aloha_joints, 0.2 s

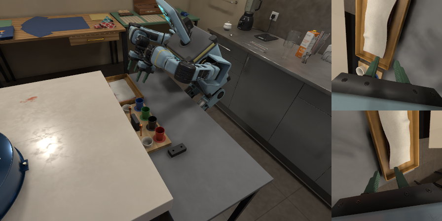R joints 140 35 -88 120 81 -91 -6, 506 -117 910, 41 0 -91, 91 0 41, 41. L joints 145 23 -93 112 84 -87 0, 510 46 911, 42 0 -91, -91 1 -42, 41. Torso joints 264. Base. Camera 942 1078 1604, -41 -65 -65, -87 48 7
[2.535, 0.395, -1.628, 1.963, 1.461, -1.519, -0.007, 0.37, 2.448, 0.616, -1.532, 2.093, 1.421, -1.589, -0.100, 0.37, 0.264, 0.000, 0.000, 0.000]

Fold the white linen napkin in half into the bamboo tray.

[2.540, 0.391, -1.599, 1.929, 1.546, -1.549, -0.042, 0.41, 2.459, 0.607, -1.509, 2.059, 1.505, -1.618, -0.127, 0.41, 0.264, 0.000, 0.000, 0.000]
